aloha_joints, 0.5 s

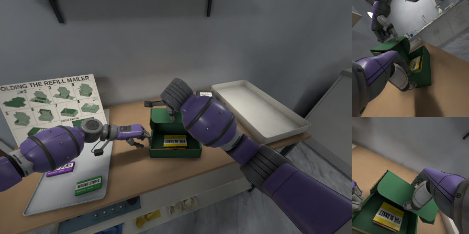R joints 60 9 -50 94 10 -90 50, 547 14 196, 14 0 -99, 99 1 14, 29, tips 15 17 124, 15 78 126, 7 43 74, -10 40 66. L joints 55 49 -65 80 127 -40 -79, 484 136 76, 14 -38 -92, -32 86 -40, 14, tips 15 -26 124, 15 -67 125, 6 -43 74, -10 -40 66. Torso joints 527. Base. Head 0 42. Camera 101 0 580, 74 0 -67, 0 -100 0
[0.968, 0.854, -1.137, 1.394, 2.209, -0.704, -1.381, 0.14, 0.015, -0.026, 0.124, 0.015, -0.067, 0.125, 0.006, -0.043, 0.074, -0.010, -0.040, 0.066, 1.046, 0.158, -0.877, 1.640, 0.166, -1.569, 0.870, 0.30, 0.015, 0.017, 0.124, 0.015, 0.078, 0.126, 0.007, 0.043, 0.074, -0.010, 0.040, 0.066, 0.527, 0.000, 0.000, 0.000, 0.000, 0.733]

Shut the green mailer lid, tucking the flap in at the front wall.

[0.975, 0.843, -1.155, 1.371, 2.189, -0.707, -1.374, 0.00, 0.015, -0.026, 0.124, 0.017, -0.055, 0.122, 0.006, -0.043, 0.074, -0.010, -0.040, 0.066, 0.883, 0.225, -0.959, 1.789, -0.011, -1.502, 0.974, 0.29, 0.015, 0.016, 0.125, 0.015, 0.076, 0.125, 0.007, 0.043, 0.074, -0.010, 0.041, 0.066, 0.526, 0.000, 0.000, 0.000, 0.001, 0.733]
